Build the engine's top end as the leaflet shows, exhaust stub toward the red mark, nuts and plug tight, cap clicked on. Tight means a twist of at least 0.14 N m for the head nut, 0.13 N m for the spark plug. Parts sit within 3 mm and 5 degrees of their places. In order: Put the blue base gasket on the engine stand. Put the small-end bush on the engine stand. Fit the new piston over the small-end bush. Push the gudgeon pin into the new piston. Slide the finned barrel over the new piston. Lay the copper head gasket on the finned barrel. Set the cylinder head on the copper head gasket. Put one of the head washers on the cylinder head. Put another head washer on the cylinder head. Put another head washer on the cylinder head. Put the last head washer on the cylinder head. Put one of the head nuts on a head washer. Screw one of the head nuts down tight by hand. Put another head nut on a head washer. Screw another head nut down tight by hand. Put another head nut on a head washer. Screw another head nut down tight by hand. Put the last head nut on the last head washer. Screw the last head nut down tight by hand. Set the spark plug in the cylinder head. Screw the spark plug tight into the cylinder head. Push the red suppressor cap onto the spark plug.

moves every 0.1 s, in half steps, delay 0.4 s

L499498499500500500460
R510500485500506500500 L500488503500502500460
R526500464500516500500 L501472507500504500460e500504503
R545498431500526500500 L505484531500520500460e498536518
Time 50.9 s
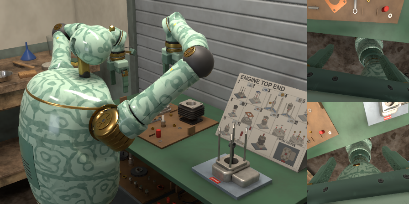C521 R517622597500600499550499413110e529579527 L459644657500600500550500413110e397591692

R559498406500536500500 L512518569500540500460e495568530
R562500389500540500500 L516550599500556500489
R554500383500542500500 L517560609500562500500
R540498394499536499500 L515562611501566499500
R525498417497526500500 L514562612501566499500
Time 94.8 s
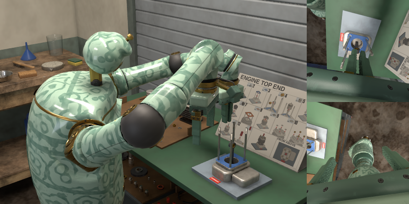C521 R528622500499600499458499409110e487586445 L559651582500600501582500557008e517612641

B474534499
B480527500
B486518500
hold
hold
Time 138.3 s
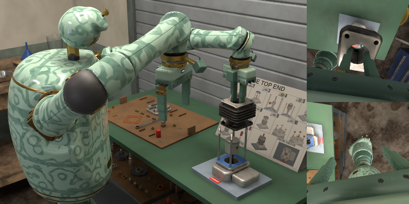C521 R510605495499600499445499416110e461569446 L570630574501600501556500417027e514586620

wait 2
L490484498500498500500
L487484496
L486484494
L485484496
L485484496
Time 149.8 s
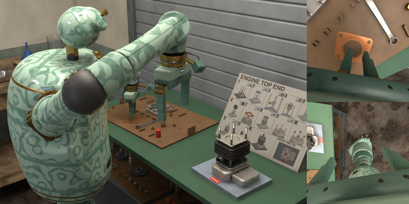C521 R510604495499600499445499416110e461569446 L469696699500600500477500403024e403612693

L498506507
L500508503
L500510500
L500510500e500508500
L499510501e503510500
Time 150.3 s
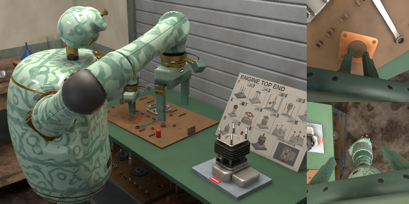C521 R510604495499600499445499416110e461569446 L468698702501600500476500403024e403613693

L499510501e500506500
L499510499e503508500
L499510499
L500510500
L500510500
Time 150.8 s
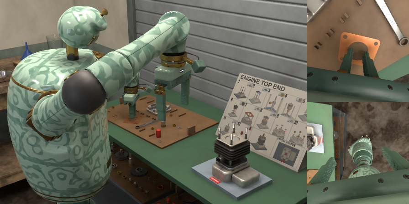C521 R510604495499600499445499416110e461569446 L468700702500600500476500403024e404615693

L500508500
hold
L500500500
hold
hold
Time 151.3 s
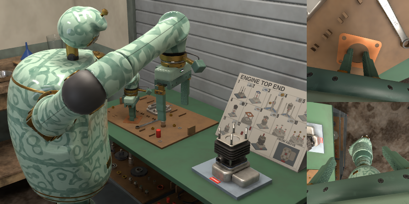C521 R510604495499600499445499416110e461569446 L469703702500600500476500403024e404616693

hold
hold
hold
L500500500500500500504
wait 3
L500500500500500500503
hold
hold
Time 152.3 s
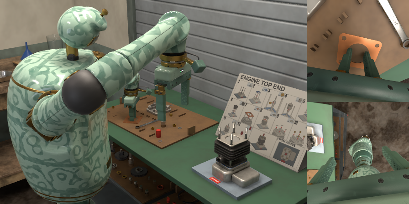C521 R510604495499600499445499416110e461569446 L469703702500600500476500403029e404616693

hold
L499488501
L499476501
L499472499
L499476499
L500484500
L500494500
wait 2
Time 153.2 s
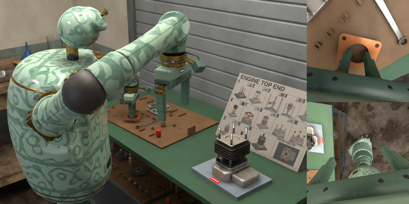C521 R510604495499600499445499416110e461569446 L468698702500600500476500403029e403613693

hold
L513484490500504500500
L529466478500506500500e520492509
L554452458500510500500e539490518
L576448443500512500500e562486526
L589446433500514500500e582490529
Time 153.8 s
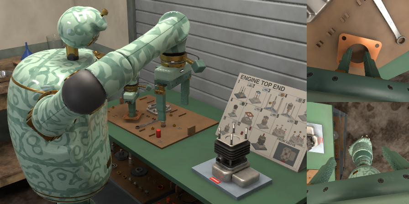C521 R510604496499600499445499416110e461569446 L469696701500600500475500403029e404612693

L590448429500516500500e590492527
L592450425500516500500e600496523
L590452421500516500500e606498517
L587452418500516500500e612500509
L585450415500518500500e615500500
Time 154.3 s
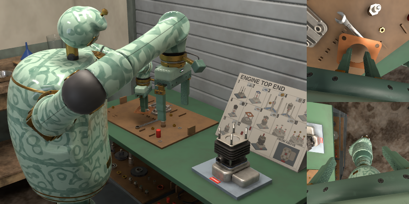C521 R510604496499600499445499416110e461569446 L489683687501600501465501406029e420609699

L582450412499518499500e615500492
L580450411499518499500
L576452409500518500500
L572452408500518500500
L565448403499518499500
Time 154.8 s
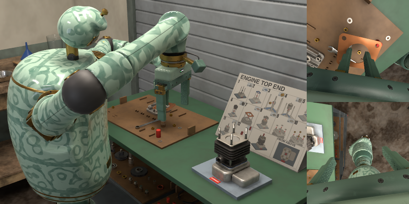C521 R510604496499600499445499416110e461569446 L512671666500600501451501413029e449609701

L558446399499518499500
L551448395500518500500
L547448393500520500500
L544446390499520499500
L538446390499520499500
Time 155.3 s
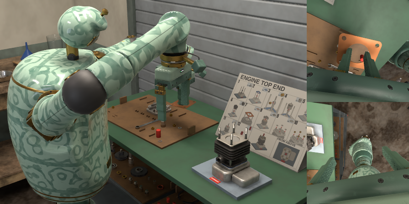C521 R510604496499600499445499416110e461569446 L531658642501600500438501422029e478607691

L528448389500518497500
L523448386500518497500
L521448387500518500500
L519448390500518500500
L514458408499516499500
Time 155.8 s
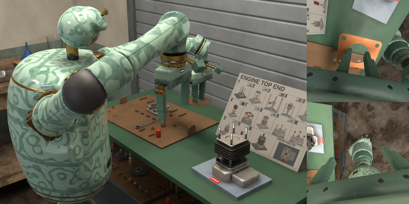C521 R510604495499600499445499416110e461569446 L543643611501600501424501435029e500599671

L511468431499512499500
L505482465499506499500
hold
hold
hold
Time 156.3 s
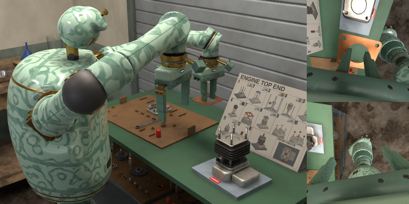C521 R510604495499600499445499416110e461569446 L547632587501600501416501446029e511590649

hold
hold
R500504500 L500504500
R500518500e504520499 L500518500e500502500
R500534500e509538497 L500536500e503512503
R501550499e510552493 L501550501e504526504
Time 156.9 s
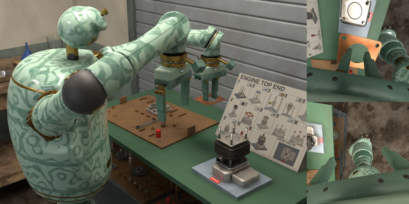C521 R510604495499600499445499416110e461569446 L547632587501600501416501446029e511590648

R503554500e511552492 L503552500e506532506
R500550500e511550492 L499550501e507532504
R497538500e509542494 L499538501e507528504
R496534501e507540496 L497534500e506526503
R496528501e507540496 L497524500e504522504
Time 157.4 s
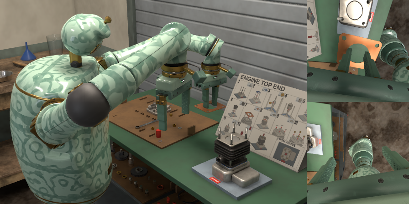C521 R510614495499600499445499416110e463579445 L548642587501600501416501446029e512595649

Re504526499 L496510501e500510503
hold
R496496501
hold
hold
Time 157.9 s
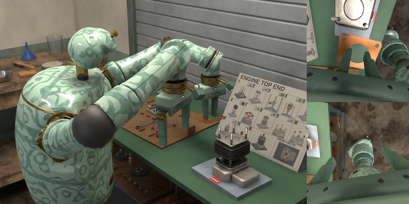C521 R510623495499600499445499416110e465589444 L548650587501600500416501446029e513601650

hold
hold
hold
L512498480
L527498459
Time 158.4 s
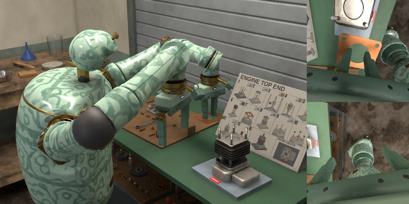C521 R510622495499600499445499416110e465589444 L547650587501600500416501446029e513600650

L545500434500498500500
L555500419
L562498409500498500500
L562498409500498500500
L549502424499496499500
L535504447
